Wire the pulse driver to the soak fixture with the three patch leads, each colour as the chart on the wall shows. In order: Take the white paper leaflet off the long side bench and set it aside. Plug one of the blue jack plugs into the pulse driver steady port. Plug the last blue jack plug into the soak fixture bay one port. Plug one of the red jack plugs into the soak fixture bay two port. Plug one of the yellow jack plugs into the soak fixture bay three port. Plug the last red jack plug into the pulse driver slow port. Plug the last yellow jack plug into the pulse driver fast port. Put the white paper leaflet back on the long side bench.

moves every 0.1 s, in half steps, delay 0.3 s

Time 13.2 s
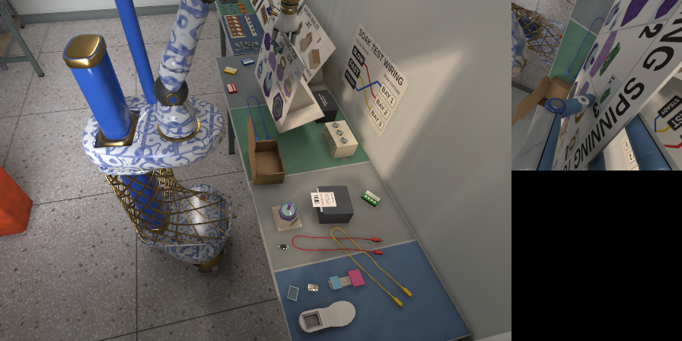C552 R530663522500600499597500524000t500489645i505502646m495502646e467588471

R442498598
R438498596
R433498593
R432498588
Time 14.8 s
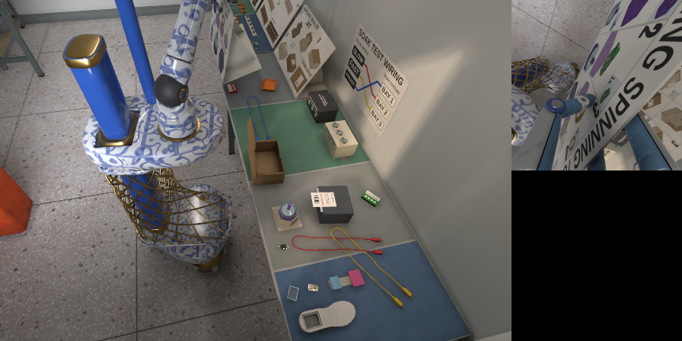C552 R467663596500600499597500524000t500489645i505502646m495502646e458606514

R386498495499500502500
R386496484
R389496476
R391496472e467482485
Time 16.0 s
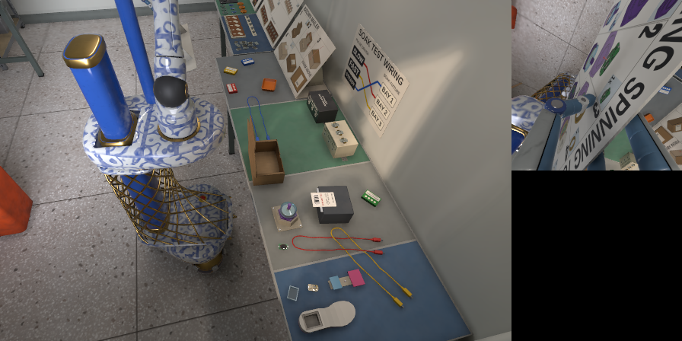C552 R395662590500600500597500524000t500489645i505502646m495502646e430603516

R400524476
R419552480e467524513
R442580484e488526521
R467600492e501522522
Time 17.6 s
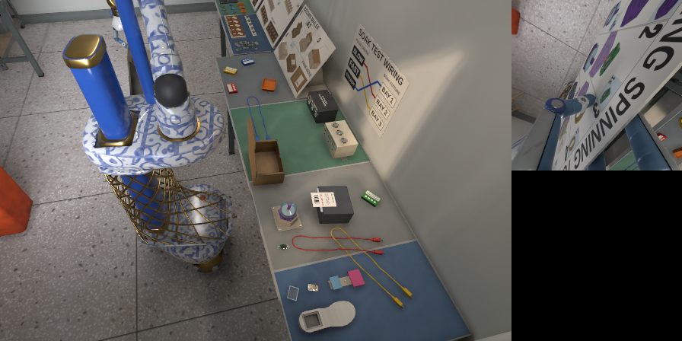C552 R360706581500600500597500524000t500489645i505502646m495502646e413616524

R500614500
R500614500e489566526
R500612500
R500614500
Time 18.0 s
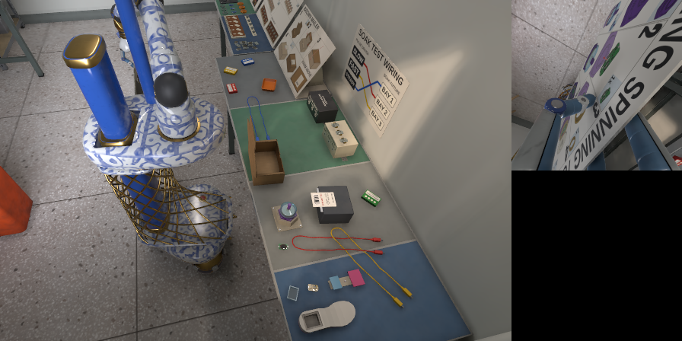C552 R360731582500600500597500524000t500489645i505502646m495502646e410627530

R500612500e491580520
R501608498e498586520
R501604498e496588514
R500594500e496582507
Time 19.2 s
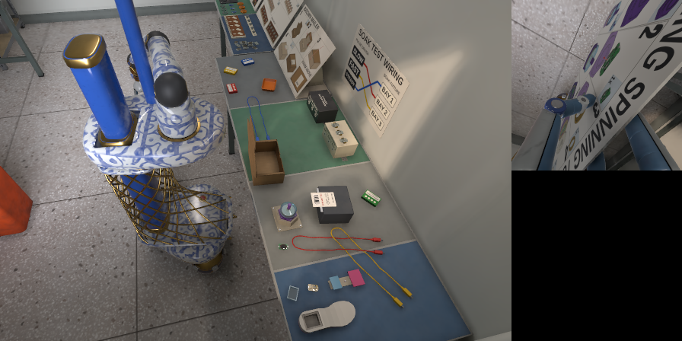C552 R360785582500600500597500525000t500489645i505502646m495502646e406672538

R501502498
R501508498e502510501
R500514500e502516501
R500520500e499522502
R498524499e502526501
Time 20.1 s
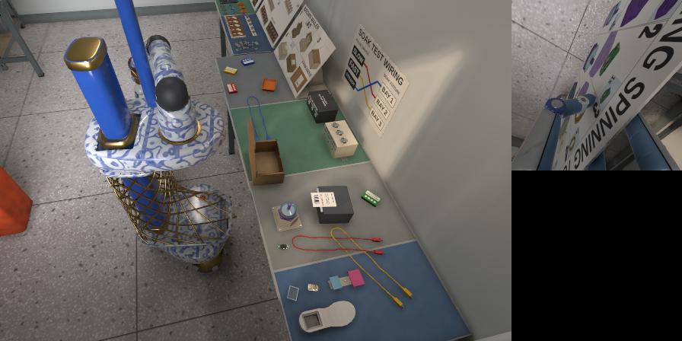C552 R360791581500600500597500525000t500489645i505502646m495502646e406677538

R500548500e497548498
R500538500e498538499
R500530500e500530500
R500530500e502530501
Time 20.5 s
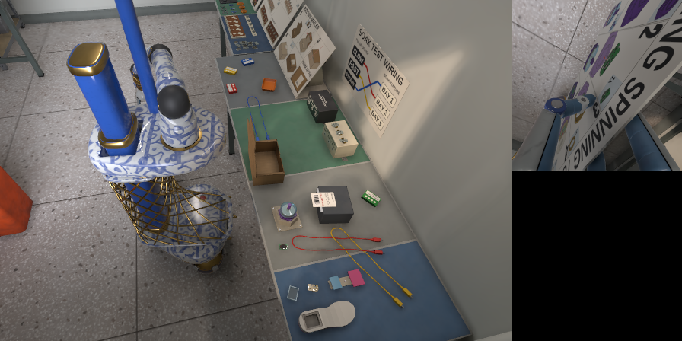C552 R360801581500600500597500525000t500489645i505502646m495502646e406687537

R501536498e502536501
R500532500e502532501
R500536500e500538500
R500536500e500536500
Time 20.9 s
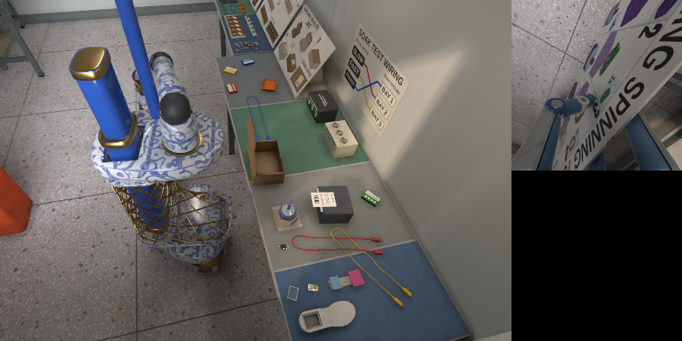C552 R360809581500600500597500525000t500489645i505502646m495502646e405695537

R500538500e500538500
R500536500e500536500
R500540500e500540500
R500542500e500542500
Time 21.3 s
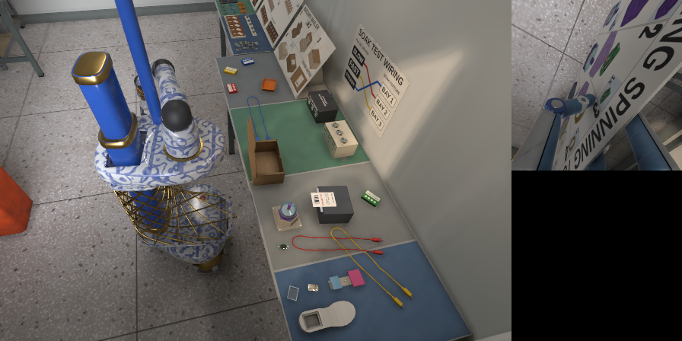C552 R360817581500600500597500525000t500489645i505502646m495502646e406703537

R501540498e502540501
R500538500e502538501
R500540500e500542500
R500538500e500538500
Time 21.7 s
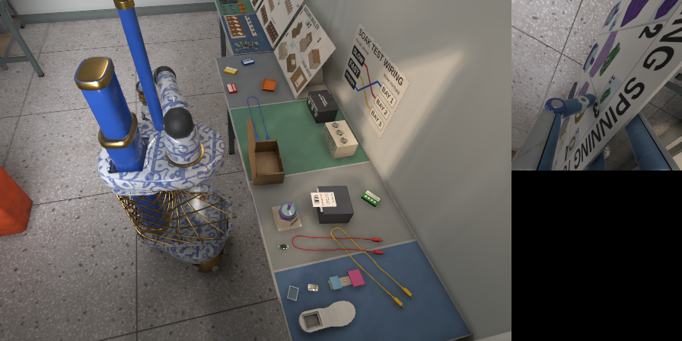C552 R360826581500600500597500525000t500489645i505502646m495502646e405712537

R500538500e500538500
R500538500e500540500
R500534500e502534501
R500538500e502538501
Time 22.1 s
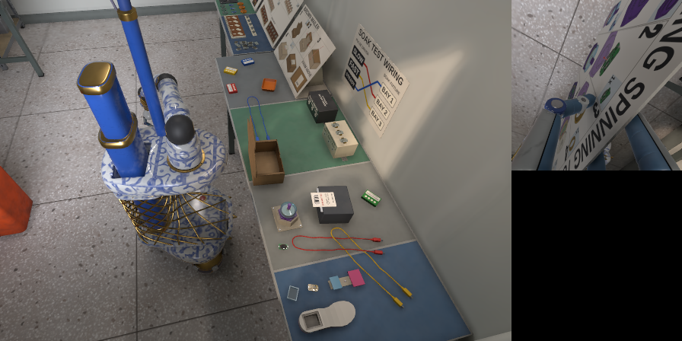C552 R360835581500600500597500525000t500489645i505502646m495502646e406721537

R500542500e500544500
R500536500e500536500
R501536498e499536502
R500542500e500542500
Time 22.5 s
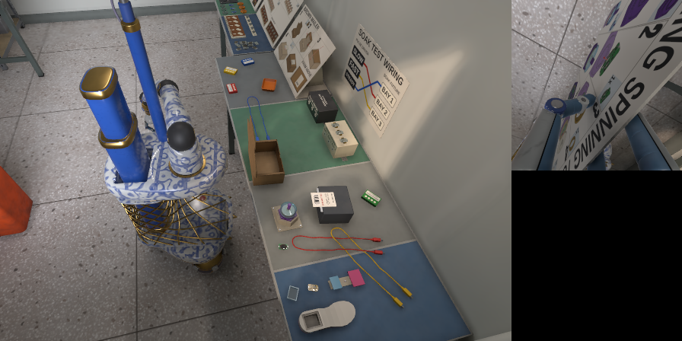C552 R360844581500600500597500525000t500489645i505502646m495502646e406730537

R500542500e500544500
R500534500e500536500
R500530500e500530500
R500532500e502532501
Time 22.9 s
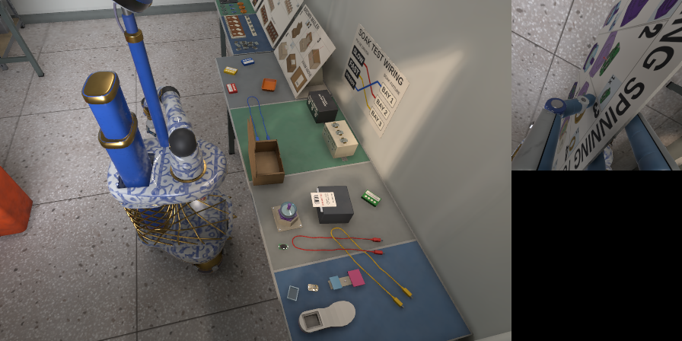C552 R360852581500600500597500525000t500489645i505502646m495502646e406739537

R500538500e502538501
R500544500e500544500
R500544500e500544500
R500542500e500544500
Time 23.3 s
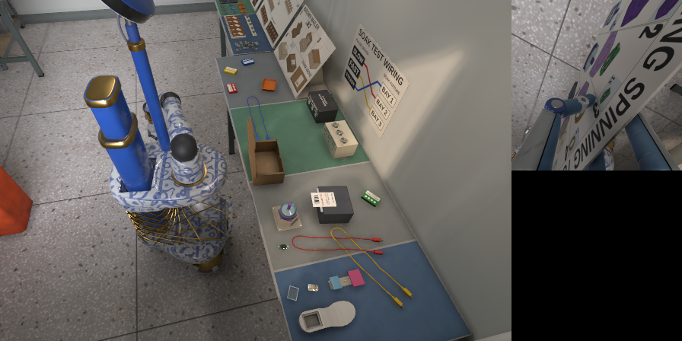C552 R360861581500600500597500525000t500489645i505502646m495502646e406747537

R500536500e500538500
R500534500e500534500
R500538500e500538500
R500538500e502540501
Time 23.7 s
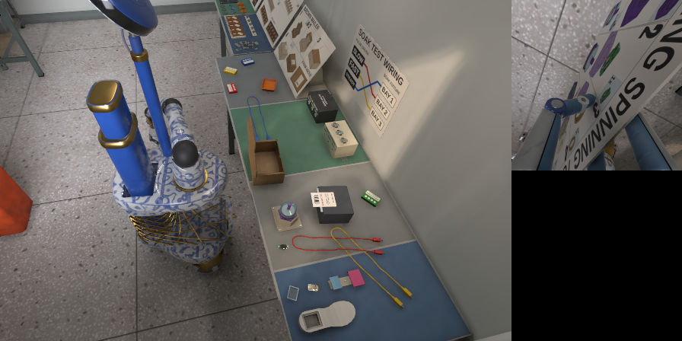C552 R360871581500600500597500525000t500489645i505502646m495502646e406757537

R500536500e502536501
R500528500e503530502
R500522500e502522501
R500514500e499516502
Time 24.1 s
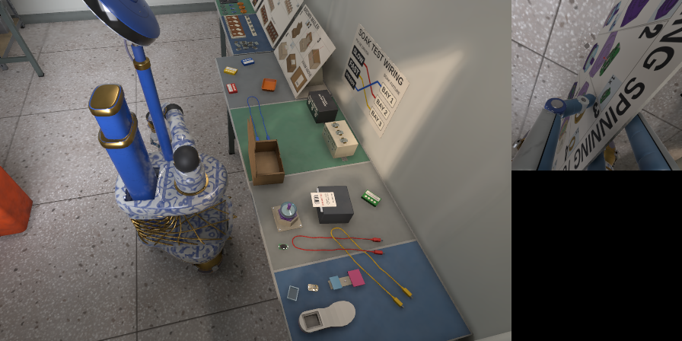C552 R360879581500600500597500525000t500489645i505502646m495502646e406765537

R500508500
R500504500
hold
hold
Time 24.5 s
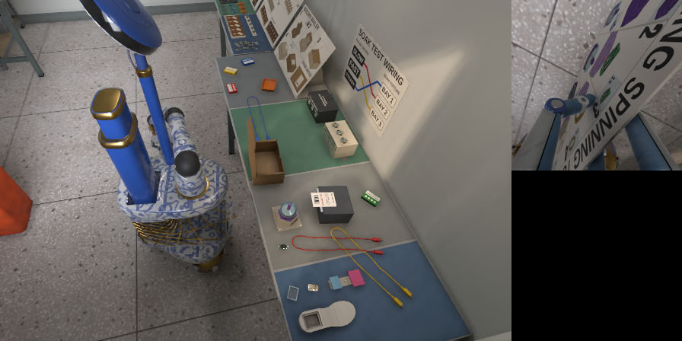C552 R360884581500600500597500525000t500489645i505502646m495502646e406771538

hold
hold
R500502500
R500508500
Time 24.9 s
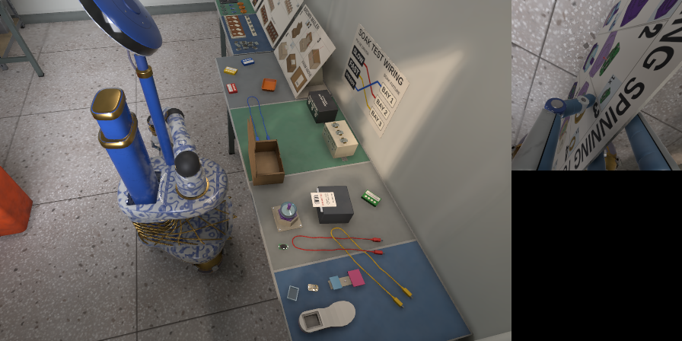C552 R360885581500600500597500525000t500489645i505502646m495502646e406772537

R500510500
R502510501
R500510500
R500510500
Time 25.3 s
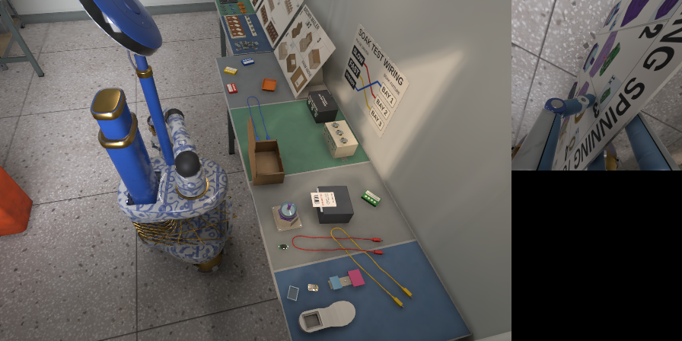C552 R360886581500600500597500525000t500489645i505502646m495502646e405773537

R500508500
R500508500e504512500
R500510500e509518501
R500510500
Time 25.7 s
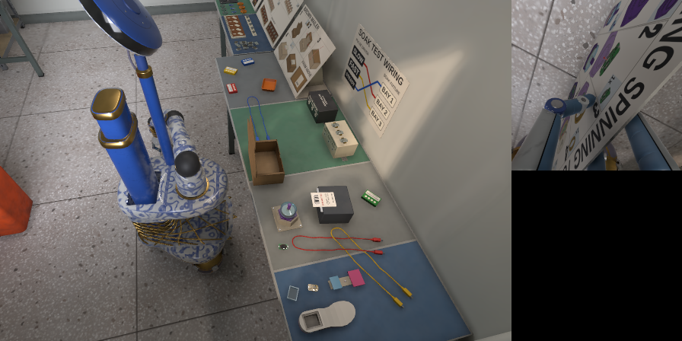C552 R360889581500600500597500525000t500489645i505502646m495502646e405775537

R500510500
R501510498
R500510500
R500498500
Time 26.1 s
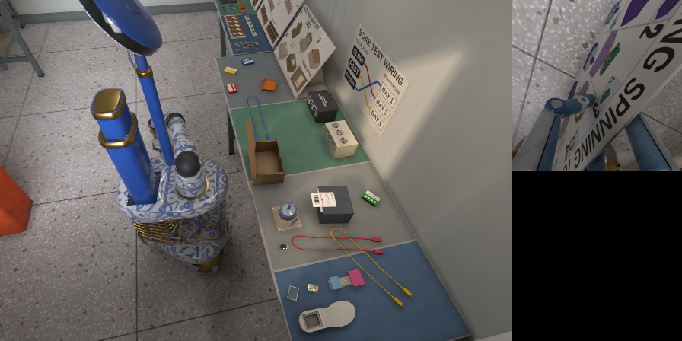C552 R360891581500600500597500525000t500489645i505502646m495502646e406778537

hold
hold
hold
hold
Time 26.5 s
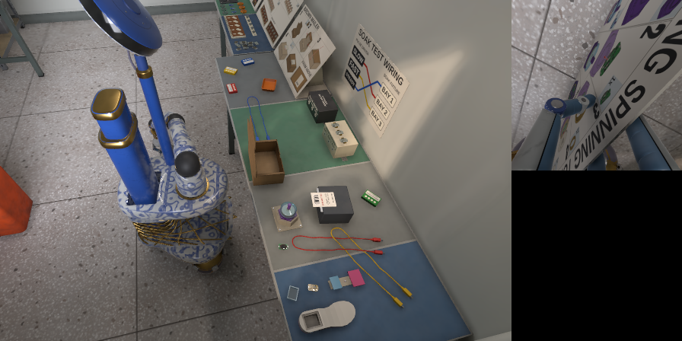C552 R360892581500600500597500525000t500489644i505502646m495502646e406779536

hold
R500500500t500522485i468482469m532482469
R500500500500502500500t500510493i482491484m518490484
Rt500490500i508505497m492505497
Rt500479502i523514500m477514500
Rt500477503i523514502m477514502
Rt500485503m481511503
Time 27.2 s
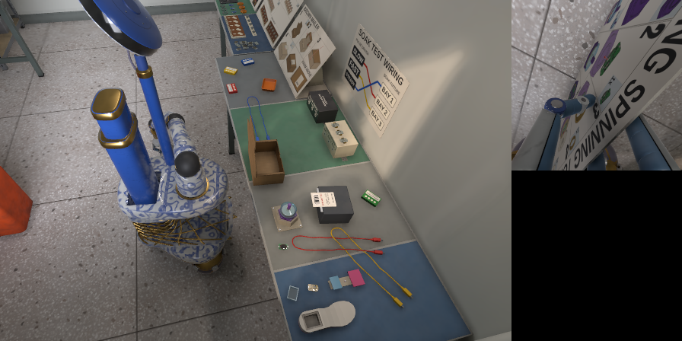C552 R360892581500600500597500525000t500489644i505502646m495502646e406779536

Rt500496501m489507501
Rm493504500
hold
hold
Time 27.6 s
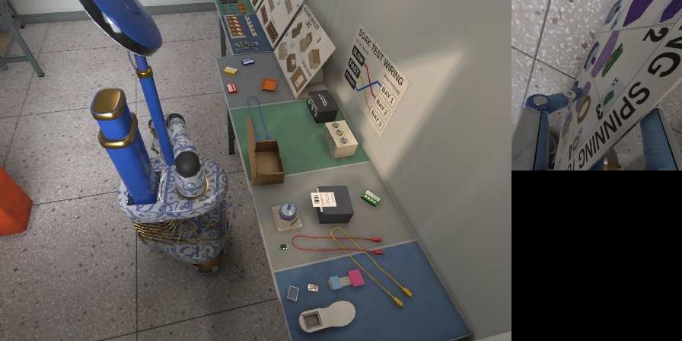C552 R360892581500600500597500524047t500466647i526515646m474515647e406779536

R504500500499500502500
R519502507498500508500m501499500
R532506509497500512500m503498500
R538508511496500514500m504498500
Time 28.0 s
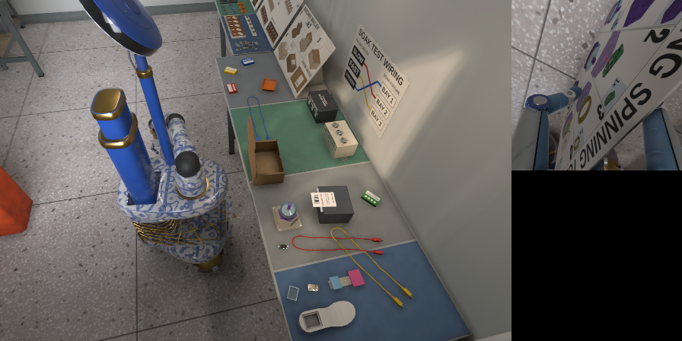C552 R360892581500600500597500524053t500467647i529516646m467519647e406779536

R538510511496500514500m503498500
R540512512496500514500m503498500
R538512511496500514500
R538514511498500515500
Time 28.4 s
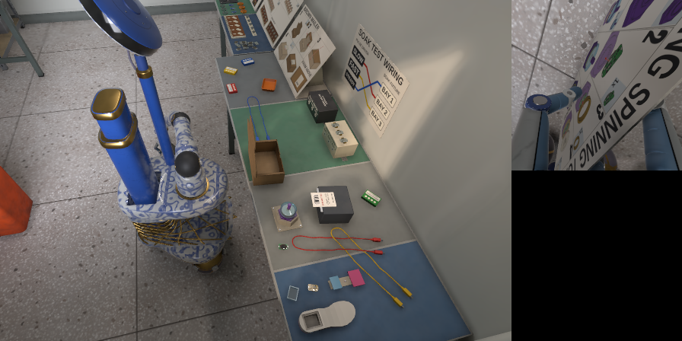C552 R365894583492600498597508525052t500467647i529516646m469518647e414779539

R538516511498502515500m501499500
R538514511495502516500
R541506510496500514500m500499500
R541482510497500510500m499500500
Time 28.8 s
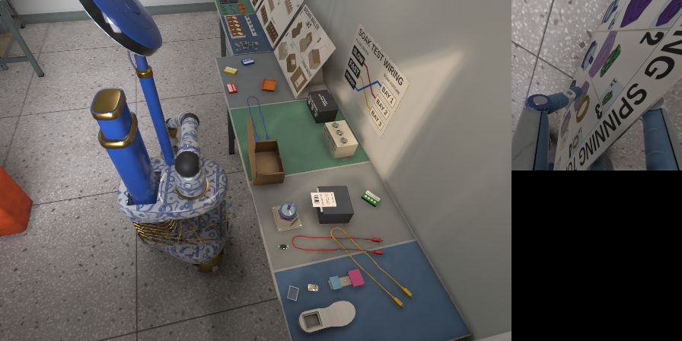C552 R373897585481598496595519524050t500467647i529516646m472517647e425782541

R541460510499500506500
R540444512
R538438511e545454506
R534436509
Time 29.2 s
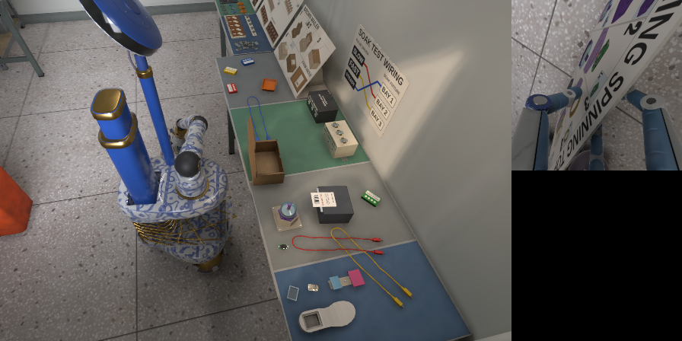C552 R381897587472596493593529523049t500467647i529516646m472516647e435785540

R533440508
R530444508
R523458504
R512478503
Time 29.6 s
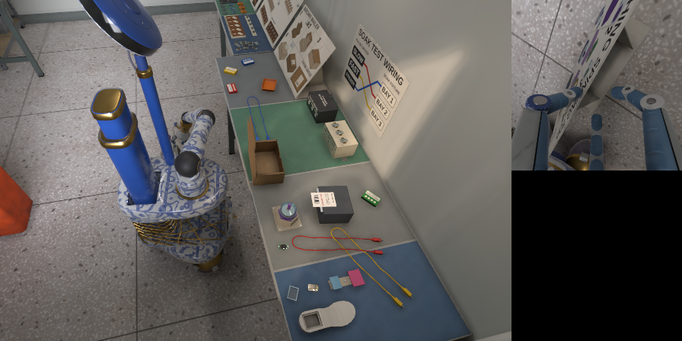C552 R389884589471595493593530523050t500467647i529516646m472516647e445774542

hold
hold
hold
hold
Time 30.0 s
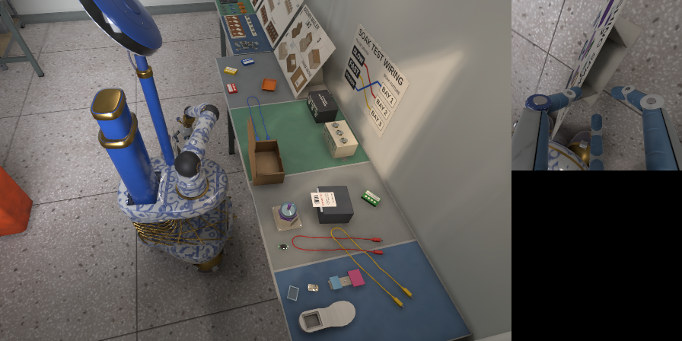C552 R394875591471595493593530523050t500467647i529516646m472516647e450767541

hold
R500502500
hold
hold
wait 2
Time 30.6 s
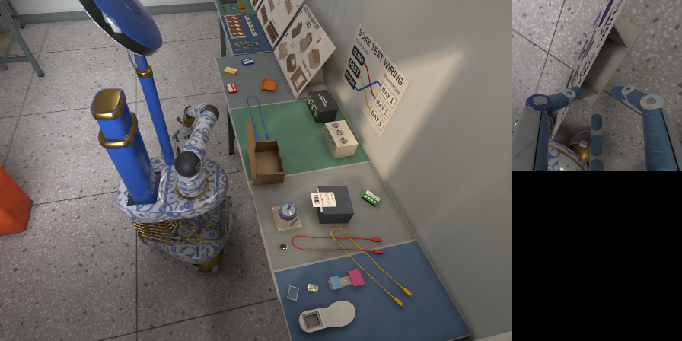C552 R394875591471595493593530523050t500467647i529516646m472516647e450767541

R498494499
R498488499e503492499
R500482500e503486499
R503478499e500478500
R501470498e499472502
R500464500e500464500
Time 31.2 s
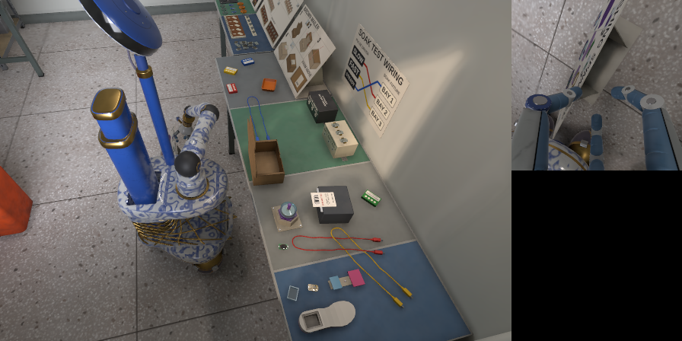C552 R394874591471595493593530523050t500467647i529516646m472516647e450767541

R500458500e500460500
R500452500e500454500
R500446500e500450500
R500448500e500450500
